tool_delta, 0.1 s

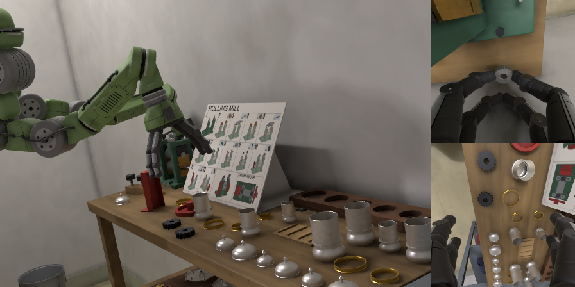R -131 246 1330, 20 98 -5, 84 -14 52, 126, tips 18 -74 147, 18 74 147, -18 74 147, -18 -74 147. L -142 365 2014, 28 96 -1, -33 11 94, 17, tips 19 17 146, 18 -17 146, -18 -5 146, -18 5 145. Base. Camera 430, -3 16 99, 98 17 0

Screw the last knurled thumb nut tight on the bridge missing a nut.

R500500500i500500500m500500500r500500500 L499495482500500500485t500484493i500522491m500522487r500478488 B500500500
